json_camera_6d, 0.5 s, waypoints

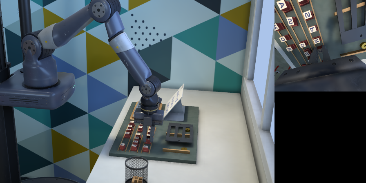R 44 188 1609, -2 93 36, 99 8 -14, 16. Base. Camera 785, 2 -93 -36
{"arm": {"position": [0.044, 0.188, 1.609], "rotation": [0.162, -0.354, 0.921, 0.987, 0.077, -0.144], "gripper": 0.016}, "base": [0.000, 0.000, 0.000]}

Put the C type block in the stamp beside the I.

{"arm": {"position": [0.055, 0.114, 1.634], "rotation": [0.159, -0.351, 0.923, 0.987, 0.075, -0.142], "gripper": 0.011}, "base": [0.000, 0.000, 0.000]}
